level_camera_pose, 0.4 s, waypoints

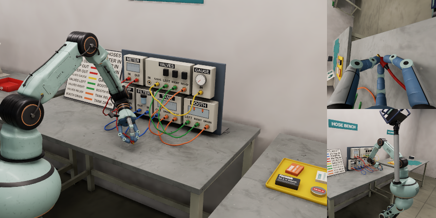R -138 690 1466, 28 61 -74, -22 79 57, 12, tips 0 -12 146, 13 6 146, -14 6 147. Base. Camera 748, 0 35 94, 100 -1 0
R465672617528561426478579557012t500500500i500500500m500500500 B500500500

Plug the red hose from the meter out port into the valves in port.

R465657624548574453452567556000t500501500i489498495m511498495
